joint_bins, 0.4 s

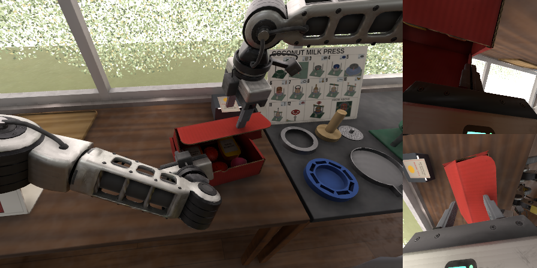R joints 117 51 -112 114 -85 77 -30, 439 -205 239, 20 0 -98, -98 -1 -20, 60. L joints 80 -3 -118 105 -164 101 123, 441 -55 122, 91 2 -42, -3 100 -2, 2. Torso joints 373. Base. Head -16 44. Camera 118 -23 510, 69 -20 -69, -28 -96 0

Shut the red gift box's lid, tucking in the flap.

116 120 120 114 129 119 121 133 128 128 128 128 128 128 128 0 129 128 128 128 128 128
